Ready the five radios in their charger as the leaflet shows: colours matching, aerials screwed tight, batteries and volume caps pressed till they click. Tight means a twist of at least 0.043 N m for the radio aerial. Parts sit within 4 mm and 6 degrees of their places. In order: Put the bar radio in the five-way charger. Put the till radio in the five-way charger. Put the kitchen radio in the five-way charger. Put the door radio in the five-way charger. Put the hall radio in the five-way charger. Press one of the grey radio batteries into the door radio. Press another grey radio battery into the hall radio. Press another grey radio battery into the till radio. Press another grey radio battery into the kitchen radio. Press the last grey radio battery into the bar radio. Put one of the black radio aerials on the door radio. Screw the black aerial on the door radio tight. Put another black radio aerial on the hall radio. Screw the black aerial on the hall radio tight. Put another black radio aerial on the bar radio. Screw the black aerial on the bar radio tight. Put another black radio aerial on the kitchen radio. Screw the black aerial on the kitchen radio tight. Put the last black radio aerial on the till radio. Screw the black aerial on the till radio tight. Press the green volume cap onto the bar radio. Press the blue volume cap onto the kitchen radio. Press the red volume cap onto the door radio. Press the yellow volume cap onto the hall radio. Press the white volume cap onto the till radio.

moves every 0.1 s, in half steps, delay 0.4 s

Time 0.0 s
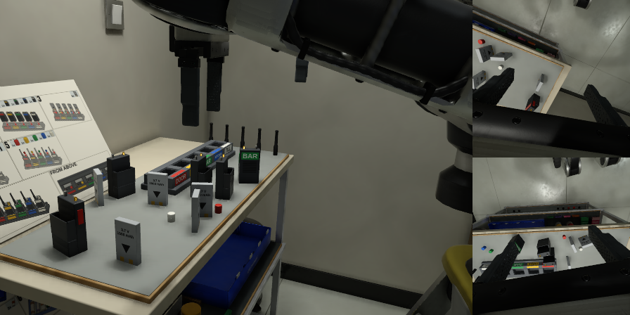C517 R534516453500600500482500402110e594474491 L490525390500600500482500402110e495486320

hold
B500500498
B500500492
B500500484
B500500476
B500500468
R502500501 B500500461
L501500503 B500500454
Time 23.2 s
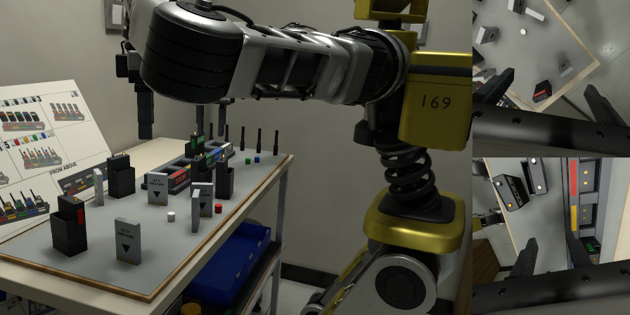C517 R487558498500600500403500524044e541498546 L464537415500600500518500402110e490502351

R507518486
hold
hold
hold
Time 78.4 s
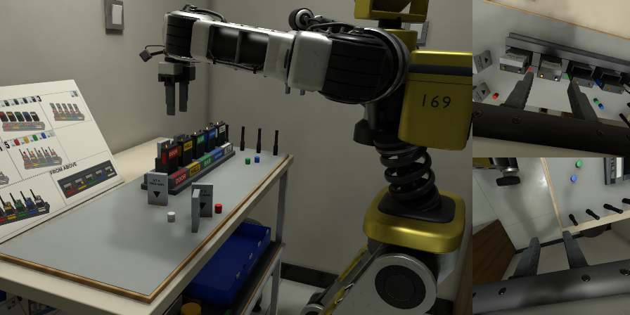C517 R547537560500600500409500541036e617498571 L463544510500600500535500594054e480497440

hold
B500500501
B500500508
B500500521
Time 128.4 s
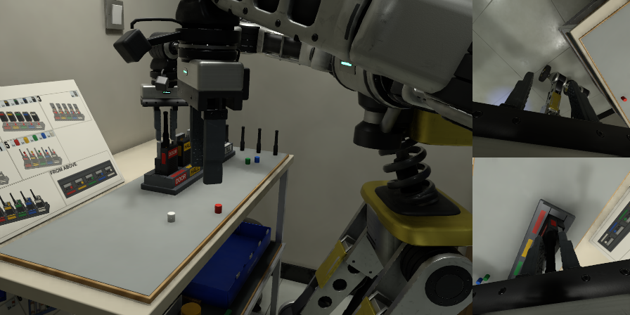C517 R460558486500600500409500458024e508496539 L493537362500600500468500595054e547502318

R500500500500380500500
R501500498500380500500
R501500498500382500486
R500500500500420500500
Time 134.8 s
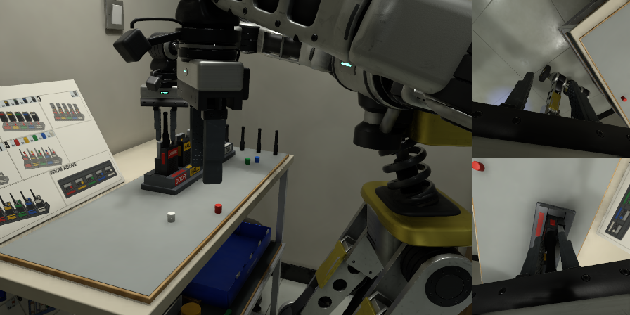C517 R460559486500600500402500479023e508496539 L493537362500600500468500595054e547503318

R500500500500380500500
R501500498500380500500
R500500500500380500500
R500500500500384500487
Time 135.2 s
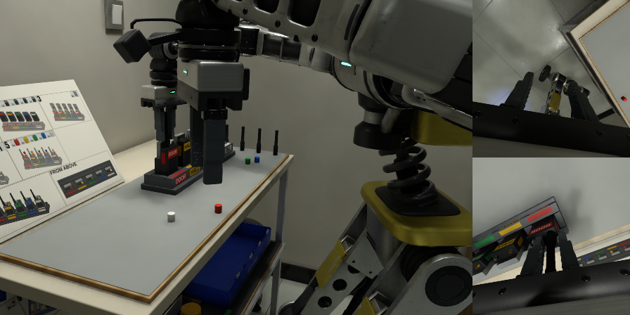C517 R460559486500600500455500411023e508498539 L493537362500600500468500595054e547502318

R500500500500420500500
R500500500500466500500
hold
R500500500500504500495
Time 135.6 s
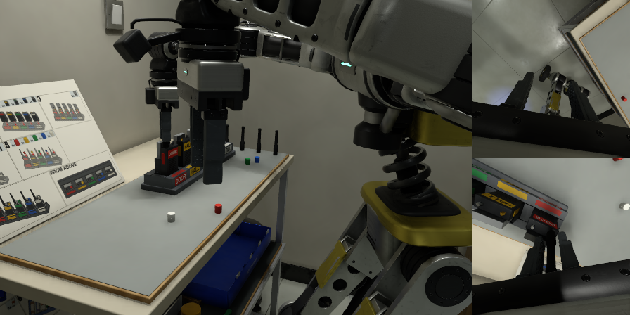C517 R460558486500600500541500409023e507499540 L493537362500600500468500595054e547503318

R500500500500542500500e502490501
R500500500500588500500
R500500500500612500500
R500500500500618500500
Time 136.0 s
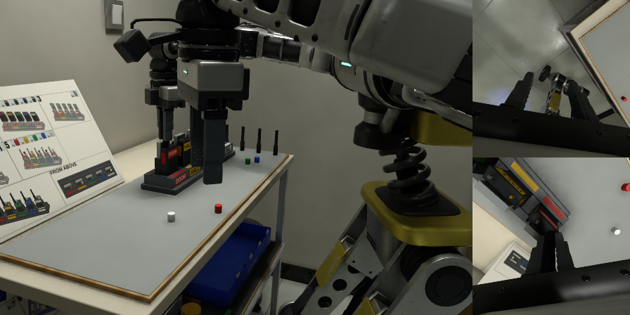C517 R460558486500600500562500422014e507500540 L493537362500600500468500595054e547503318

R500500500500620500500
R500500500500620500500e501490498
R500500500500620500500
R500500500500620500500
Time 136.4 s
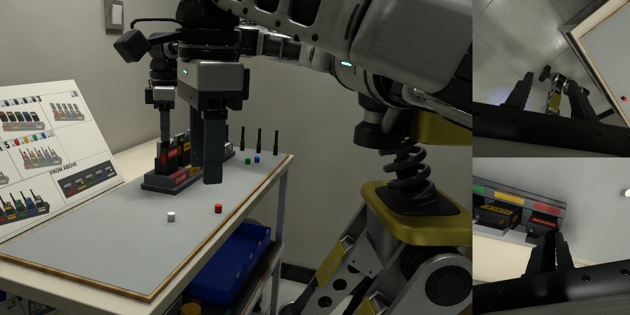C517 R460558486500600500503500400014e507498539 L493537362500600500468500595054e547502318

R500500500500620500500
R500500500499620502500e502490501
R500500500499620502500
R500500500500620500500
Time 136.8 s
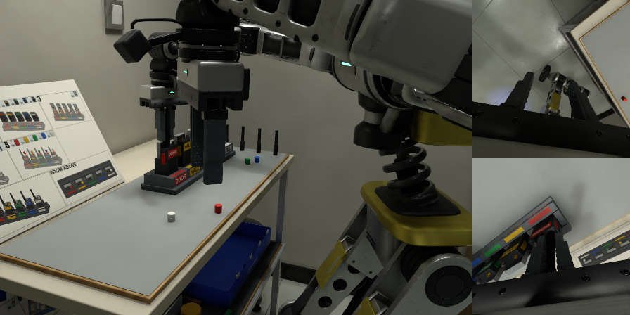C517 R460558486500600500424500435014e507497539 L493537362500600500468500595054e547502318

R500500500500620500500
R500500500499620502500e503486499
R500500500499620502500
R500500500500620500500
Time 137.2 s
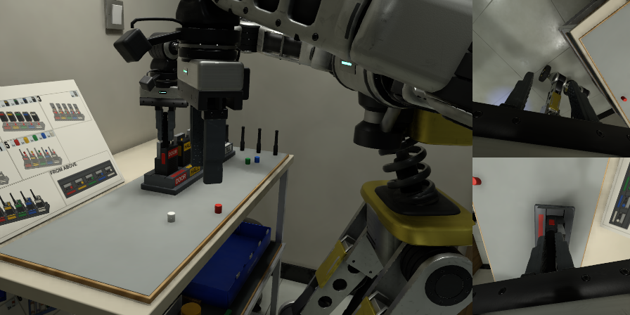C517 R460559486500600500404500529014e508495539 L493537362500600500468500595054e547502318

R500500500500620500500
R500500500500620500500
R500500500500620500500e501486496
R498500499500622500500
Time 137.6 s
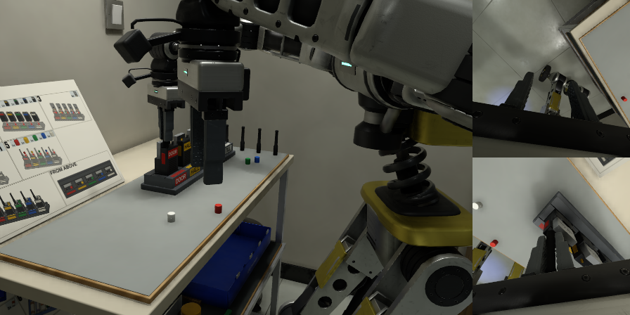C517 R460559486500600500452500588014e508493539 L493537362500600500468500595054e547503318

R498500499500620500500
R500500500500620500500
R500500500500620500500
R500500500500620500500e501480492
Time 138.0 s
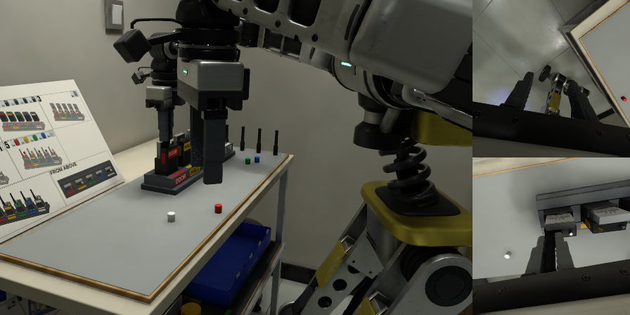C517 R460559486500600500538500592014e508491538 L493537362500600500468500595054e547503318

R498500499500620500500
R498500499500618500500
R500500500500580500500
R500500500500532500500
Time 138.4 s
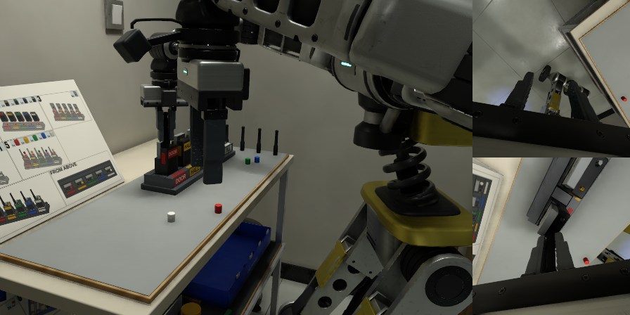C517 R460559486500600500596500528014e508489538 L493537362500600500468500595054e547503318

hold
hold
R500500500500500500510
R500500500500500500509
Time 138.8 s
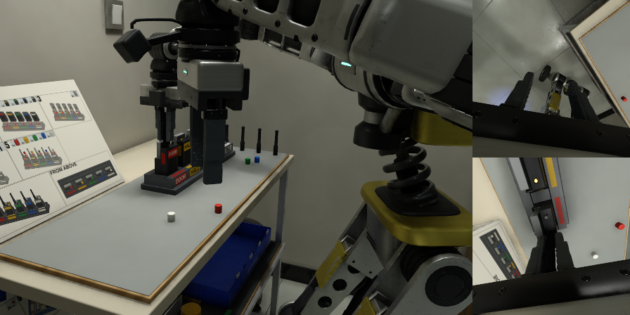C517 R460559486500600500592500461014e508486536 L493537362500600500468500595054e547502318

hold
hold
R500500500500482500500
R500500500500438500500
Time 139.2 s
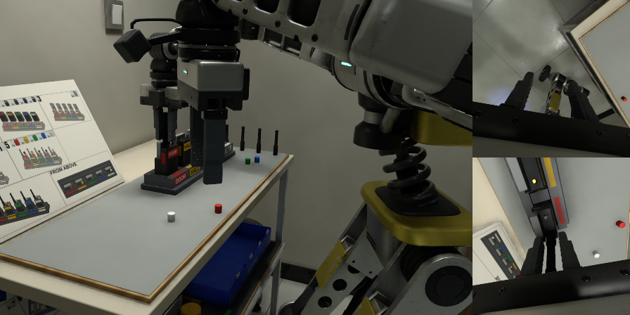C517 R460559486500600500592500460024e508486536 L493537362500600500468500595054e547502318

R500500500500400500500
R502500501500384500500
R502500501500382500500
R500500500500382500500
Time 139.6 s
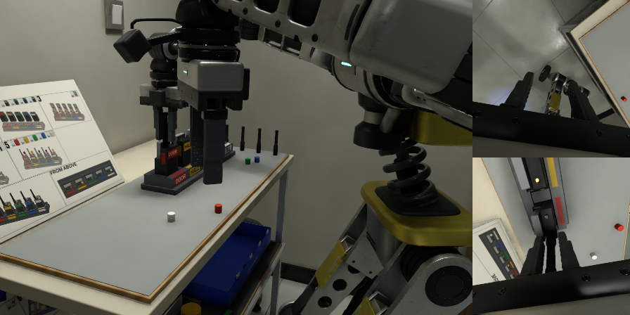C517 R460559485500600500596500471023e508486536 L493537362500600500468500595054e547502318

R499502502500382500500e499506502
R499500502500382500500
R502498501500382500500
R500500500500382500500
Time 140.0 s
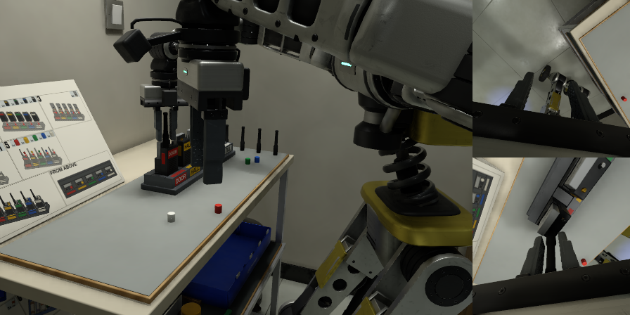C517 R460559486500600500585500552023e508489537 L493537362500600500468500595054e547502318

R499500502499380502500
R499500502499380502500
R500500500500382500500e501504503
R498500499500382500500
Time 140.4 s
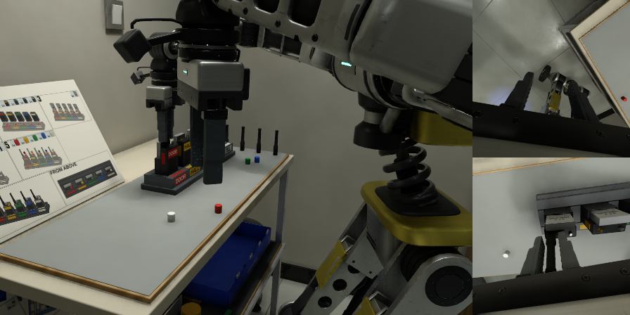C517 R460558486500600500514500599023e508491538 L493537362500600500468500595054e547502318

R498500499500400500487
R500500500500446500500
R500500500500484500500
hold
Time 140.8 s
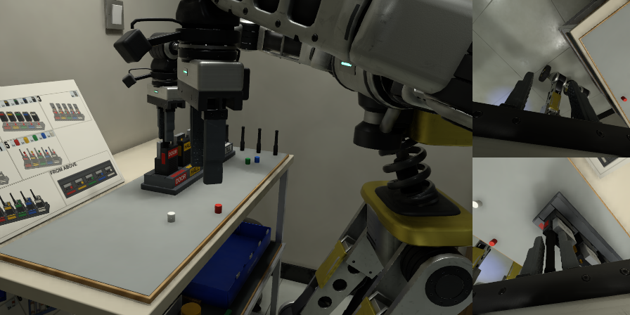C517 R460559486500600500433500574023e508494539 L493537362500600500468500595054e547503318

R500500500500518500495
R500500500500564500500
R500500500500602500500
R502500501500616500500e500486496
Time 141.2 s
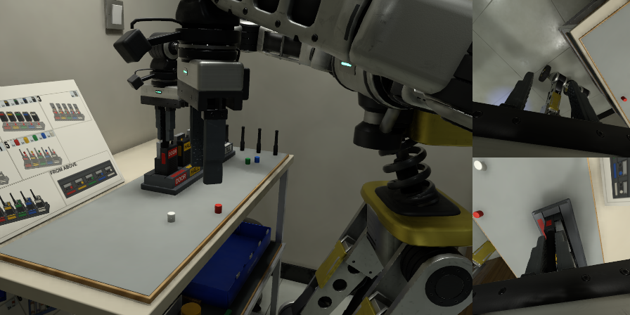C517 R460559486500600500411500546014e508495539 L493537362500600500468500595054e547503318

R502500501500618500500
R500500500500618500500
R501500498500618500500
R501500498500618500500
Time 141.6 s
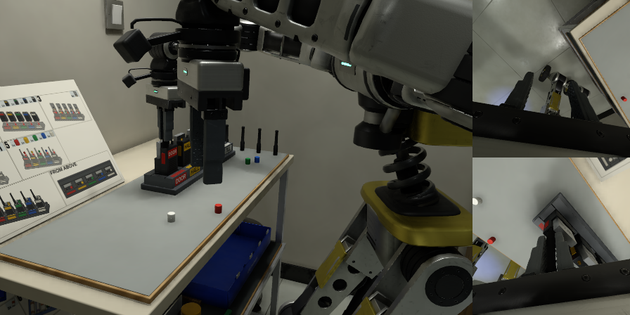C517 R460559486500600500446500584014e508494539 L493537362500600500468500595054e547503318

R498500499500618500500e500486494
R498500499498618499500
R500500500498618499500
R500500500500618500500
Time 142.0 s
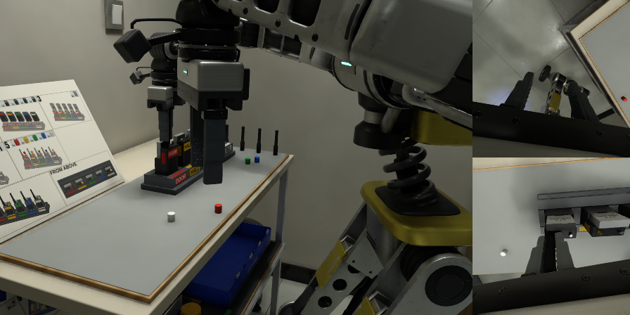C517 R460559486500600500530500595014e508492538 L493537362500600500468500595054e547502318

R498500499500618500500e501482492
R498500499500620500500
R498500499500602500500
R500500500500556500500
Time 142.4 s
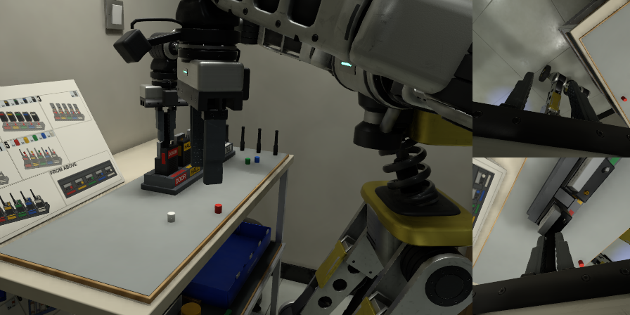C517 R460559486500600500596500528014e508489537 L493537362500600500468500595054e547502318

R500500500500518500500
hold
hold
R500500500500500500510
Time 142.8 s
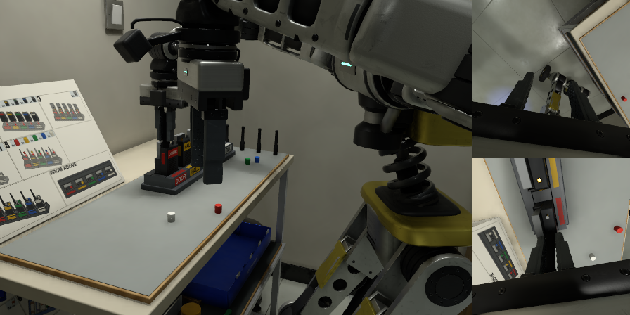C517 R460559486500600500593500463014e508486536 L493537362500600500468500595054e547502318

R500500500500500500509
hold
hold
hold
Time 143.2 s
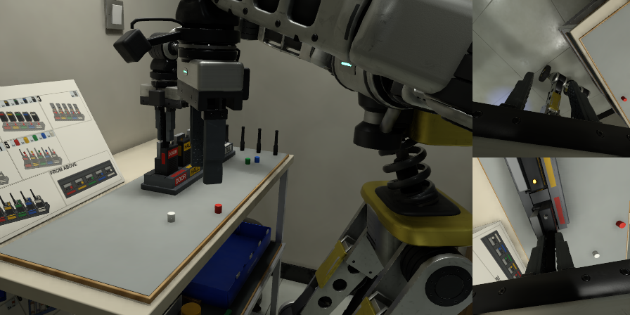C517 R460559486500600500592500460014e508486536 L493537362500600500468500595054e547502318

hold
R499476502500496500511
R502454507500490500500
R506456519500486500500
R513474535500482500500
R519490558500468500500
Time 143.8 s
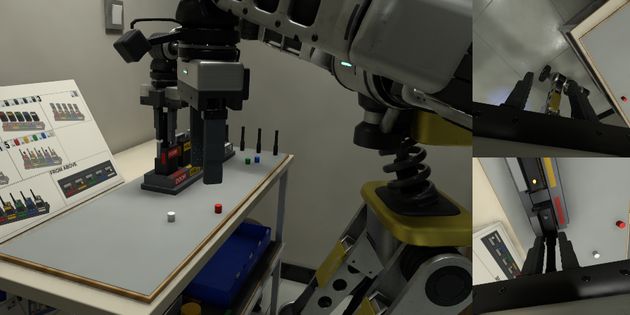C517 R460558486500600500592500461025e508486536 L493537362500600500468500595054e547502318

R526502580500450500500
R531506596500438500500
R532508604500432500500
R533508606501430498500
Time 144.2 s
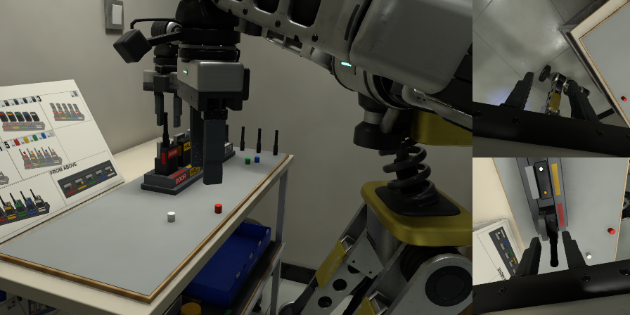C517 R462550491500600500596500473034e512483540 L493537362500600500468500595054e547502318

R535510607503430499500e570524560
R535510607502430501500e571522552
R535508607500430500500
R533508606501430498500
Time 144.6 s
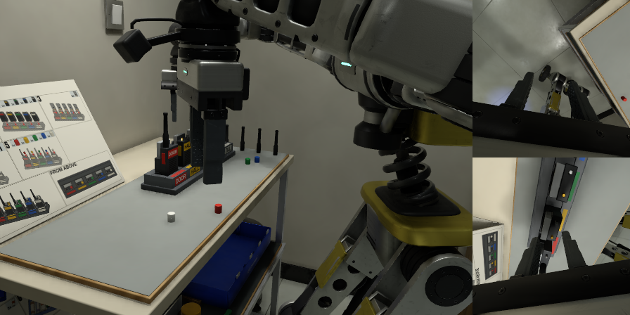C517 R468552512500600499598501518034e523487555 L493537362500600500468500595054e547502318

R533508608501430498500
R533508608502428501500
R533508606502428501500
R533508606500430500500
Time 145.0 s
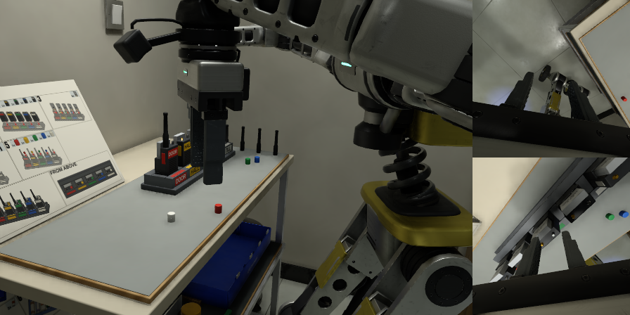C517 R477554538500600499572500570034e542495568 L493537362500600500468500595054e547503318

R535510607500430500500
R535514607502430501500
R532518604502430501500
R529526596501436498500
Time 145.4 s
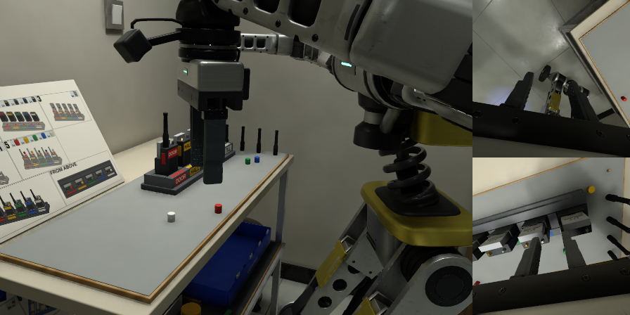C517 R483555558500600500533500594034e553500572 L493537362500600500468500595054e547503318

R527536582501444498500
R519540558502460501500
R511538534502476501500
R503524514
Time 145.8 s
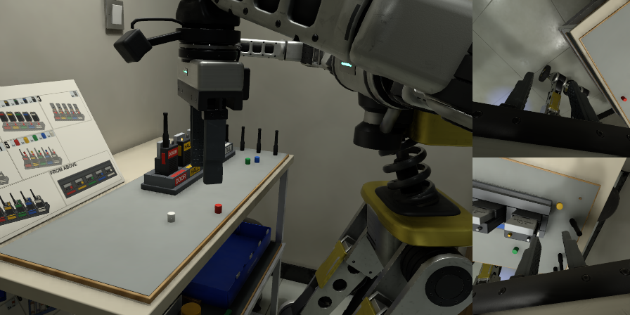C517 R491559581500600499483501599034e562505574 L493537362500600500468500595054e547503318

R500508504
hold
hold
R499524497
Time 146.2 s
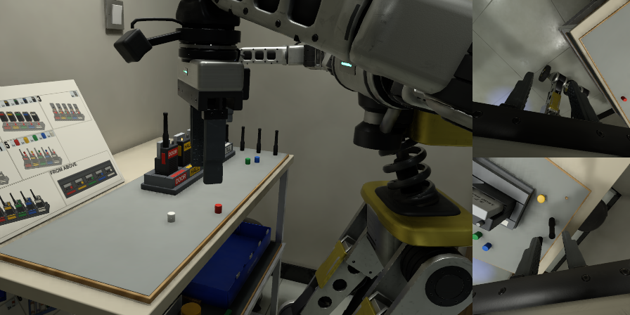C517 R495567592501600500459500591034e564507574 L493537362500600500468500595054e547503318

R499552497
R500570500
R500574500
R500564500
R500546500
